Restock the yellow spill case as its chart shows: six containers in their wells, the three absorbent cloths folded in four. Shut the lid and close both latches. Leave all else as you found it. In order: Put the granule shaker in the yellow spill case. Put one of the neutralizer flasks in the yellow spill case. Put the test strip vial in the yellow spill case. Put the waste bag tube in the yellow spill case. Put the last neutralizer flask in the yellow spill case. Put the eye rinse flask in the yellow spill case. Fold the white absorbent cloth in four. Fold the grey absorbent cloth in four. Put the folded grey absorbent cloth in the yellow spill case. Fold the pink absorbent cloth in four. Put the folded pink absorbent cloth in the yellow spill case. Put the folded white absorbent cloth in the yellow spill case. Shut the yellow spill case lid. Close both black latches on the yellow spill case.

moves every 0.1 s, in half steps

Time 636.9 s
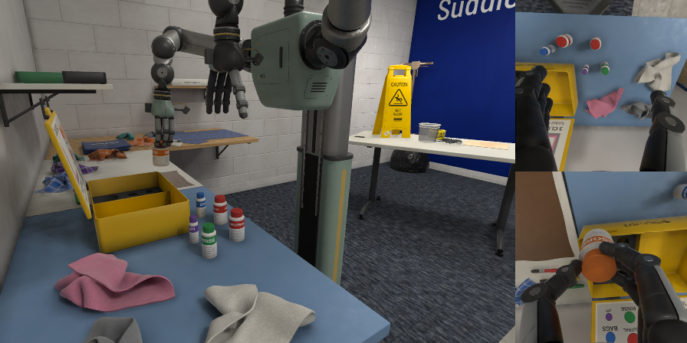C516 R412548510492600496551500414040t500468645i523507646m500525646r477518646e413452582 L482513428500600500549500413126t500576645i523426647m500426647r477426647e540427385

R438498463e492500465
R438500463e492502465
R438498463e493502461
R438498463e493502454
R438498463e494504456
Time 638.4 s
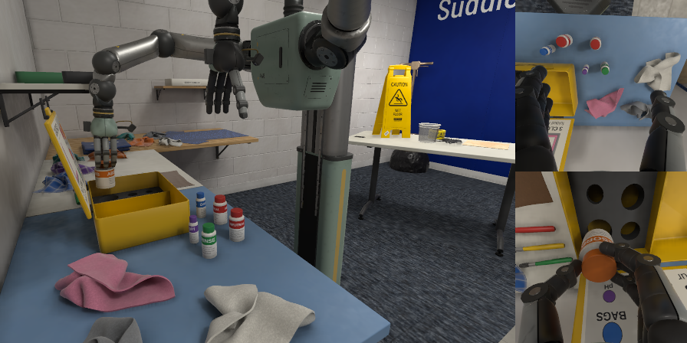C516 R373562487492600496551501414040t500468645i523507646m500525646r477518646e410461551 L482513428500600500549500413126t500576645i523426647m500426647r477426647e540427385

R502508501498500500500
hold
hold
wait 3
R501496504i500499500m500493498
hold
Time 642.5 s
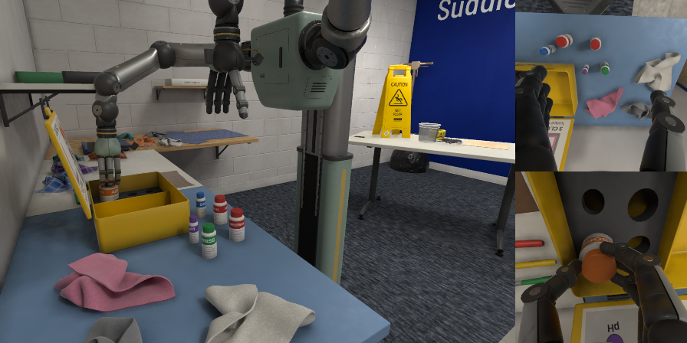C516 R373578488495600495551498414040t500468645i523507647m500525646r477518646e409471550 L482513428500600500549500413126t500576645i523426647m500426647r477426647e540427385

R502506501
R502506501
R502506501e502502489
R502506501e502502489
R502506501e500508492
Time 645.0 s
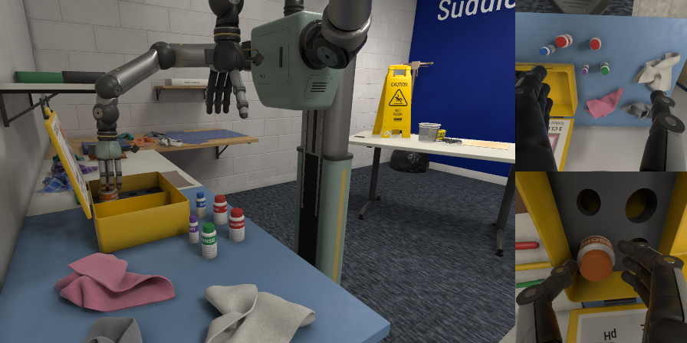C516 R374580487495600494551497414057t500460645i523530647m500535647r477534647e410472549 L482513428500600500549500413126t500576645i523426647m500426647r477426647e540427385

R499486504m500499500r500500501
R499472504t500504500i500500499m500498500r500498500
R501454504t500508499i500496499m500496499r500496499
R506444501502500500500t500513498i500494499m500494499r500493499
R525442492t500501500i500502500m500501500r500501500
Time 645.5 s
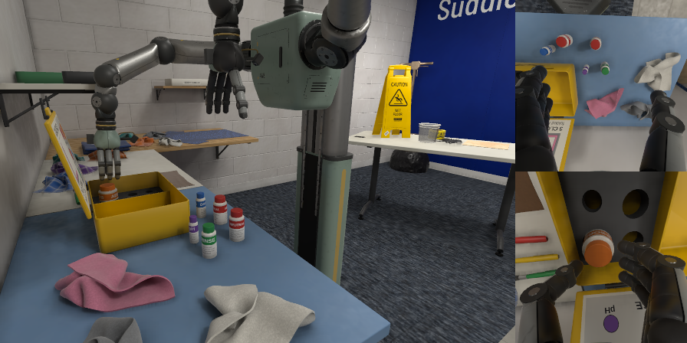C516 R375570487495600495551498414043t500469644i523528646m500530646r477529646e409467551 L482513429500600500549500413126t500576645i523426647m500426647r477426647e540427385

R545448483504500499500t500498501m500502501
R563464479
R576480474501500498500e504488481
R580486473501500496500e504488481
R580488471503500497500
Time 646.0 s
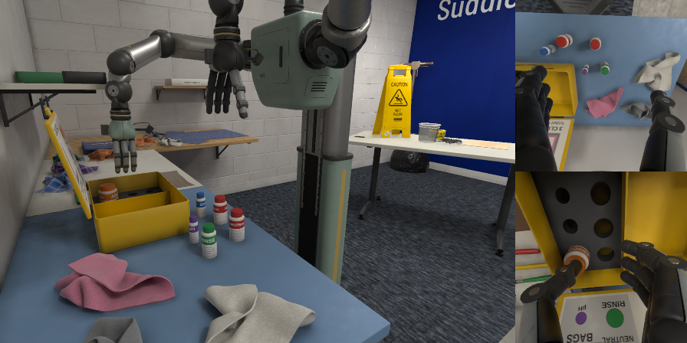C516 R393563480497600497551499414049t500466645i523532646m500533647r477533646e410461550 L482513428500600500549500413126t500576645i523426647m500426647r477426647e540427385

R580488473503500497500
R580488473
R580488473501500498500
R578488474503500497500
R580488473e514476456
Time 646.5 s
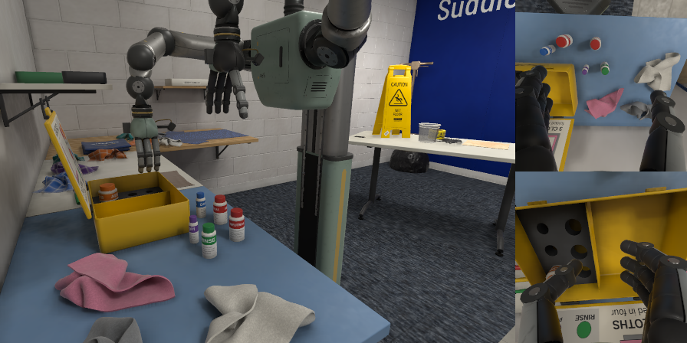C516 R414560472498600499551500414049t500466645i523532646m500533647r477533646e411460542 L482513428500600500549500413126t500576645i523426647m500426647r477426647e540427385

R580490475501500496500e516472455
R581492479501500498500
R582498483
R582504489
R582506491500500498500
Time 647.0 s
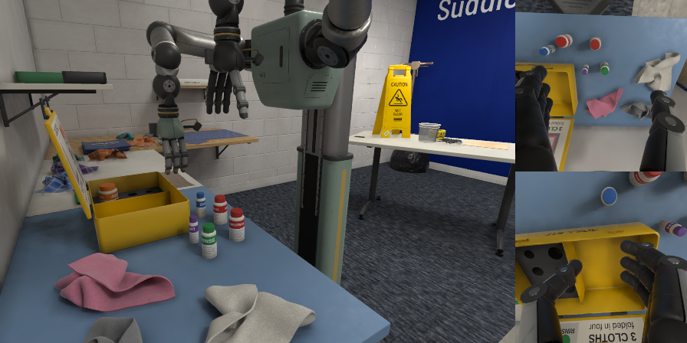C516 R436559467499600500551500414049t500466645i523532646m500533647r477533646e415458531 L482513428500600500549500413126t500576645i523426647m500426647r477426647e539427385

R584506491
R584508491e519506457
R585508493e525488451
R585508493e527486450
R583508493e531500448
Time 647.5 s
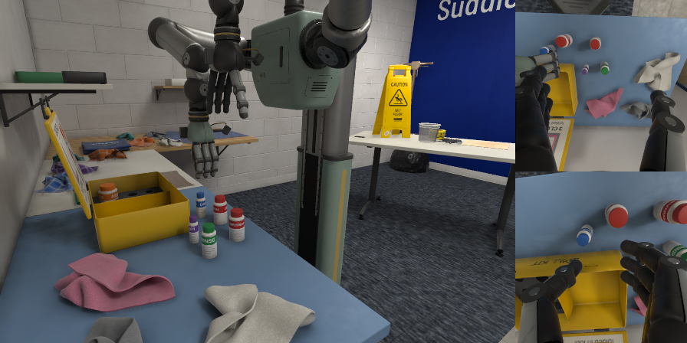C516 R459562464500600500551500414049t500466645i523532646m500533647r477533646e421457519 L482513428500600500549500413126t500576645i523426647m500426647r477426647e539427385

R579514494
R561526496
R539538499
R519538502
R507530504
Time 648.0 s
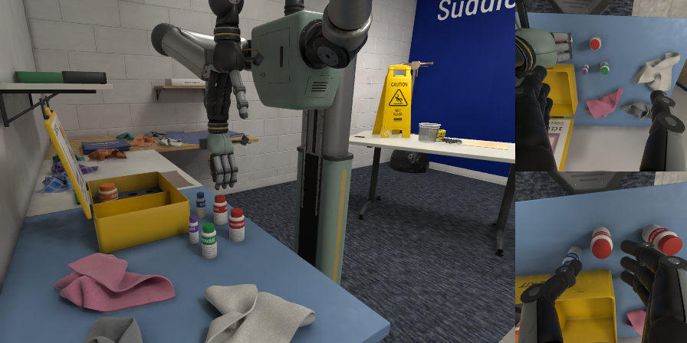C516 R470570462500600500551500414049t500466645i523532646m500533647r477533646e426464510 L482513428500600500549500413126t500576645i523426647m500426647r477426647e539427385

R503516503500500500500
hold
hold
hold
hold
R499500504
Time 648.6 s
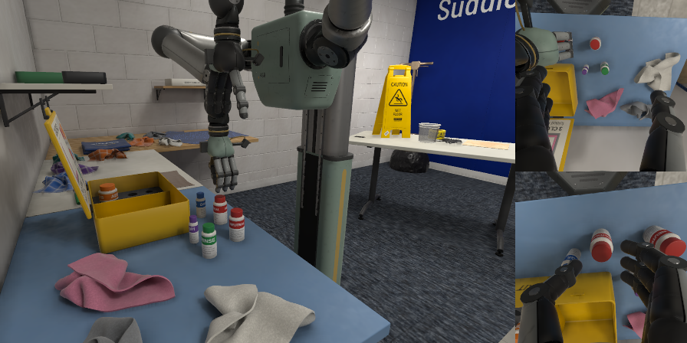C516 R471571462500600500551500414049t500466645i523532646m500533647r477533646e426465509 L482513428500600500549500413126t500576645i523426647m500426647r477426647e539427385

hold
hold
R500498502
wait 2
R500506502t500502500i500498501m500497500r500497500
R500514502t500504499i500499500m500498499r500498500
R500522502t500502500i500499500m500499500r500499500
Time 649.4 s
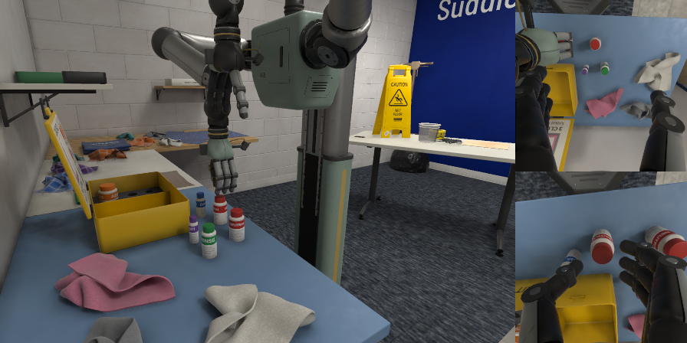C516 R470574463500600500551500414045t500468645i523531646m500531646r477531647e426466509 L482513428500600500549500413126t500576645i523426647m500426647r477426647e539427385

R500526502t500502500i500499500m500499500r500499500
R500530502t500506499i500497500m500497500r500497500
R501528504t500500501i500499500m500499500r500499500
R500522502t500499500
R502516501
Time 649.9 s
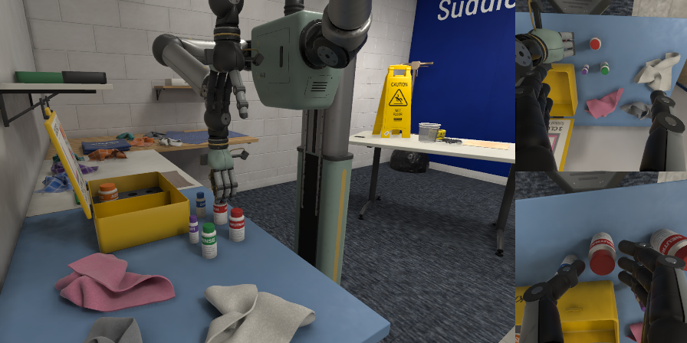C516 R470581462500600500551500414043t500469645i523530646m500530647r477530647e427472508 L482513428500600500549500413126t500576645i523426647m500426647r477426647e539427385

hold
R500502502
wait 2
Rt500502500i500499500m500498500r500498500
Rt500505500i500495500m500495500r500495500
hold
